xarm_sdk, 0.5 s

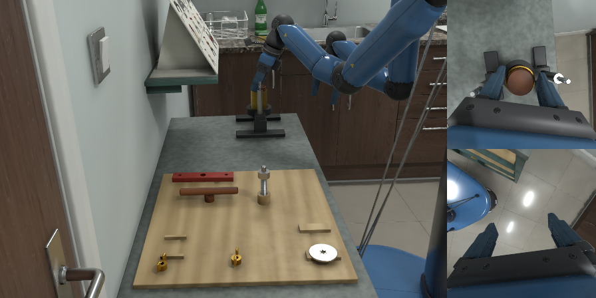R 307 -412 851, 15 1 -99, 72 -69 10, 94. L 543 -184 962, 39 -4 -92, -11 -99 0, 59. Base. Camera 340 1360 1408, 19 -89 -40, -98 -19 -4
right.set_servo_cartesian([306.7, -411.9, 851.0, 174.1, -6.6, 46.9])
right.set_gripper_position(850)
left.set_servo_cartesian([542.8, -184.0, 962.3, 180.0, -23.4, -6.0])
left.set_gripper_position(532)
base.move(0.0, 0.0, 0.0)

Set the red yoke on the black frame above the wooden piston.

right.set_servo_cartesian([306.5, -411.7, 851.1, 174.0, -6.6, 46.9])
left.set_servo_cartesian([546.0, -184.1, 986.4, 178.2, -23.7, -0.9])
base.move(-0.1, 0.0, 0.0)
